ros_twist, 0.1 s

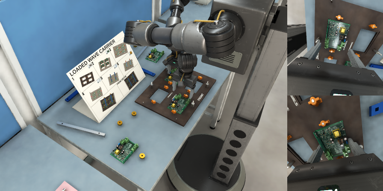R 325 -72 26, 0 0 -100, 98 -21 0, 80. L 215 95 85, 0 0 -100, 99 -11 0, 87. Base. Camera -65 1007 1049, 34 -60 -73, -88 -48 -1

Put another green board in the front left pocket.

right_twist: {linear: {x: 0.002, y: 0.000, z: -0.005}, angular: {x: 0.00, y: 0.00, z: 0.00}}
right_gripper: {position: 0.095}
left_twist: {linear: {x: 0.000, y: 0.000, z: 0.000}, angular: {x: 0.00, y: 0.00, z: 0.00}}
left_gripper: {position: 0.087}
cmd_vel: {linear: {x: 0.000, y: 0.000}, angular: {z: 0.00}}
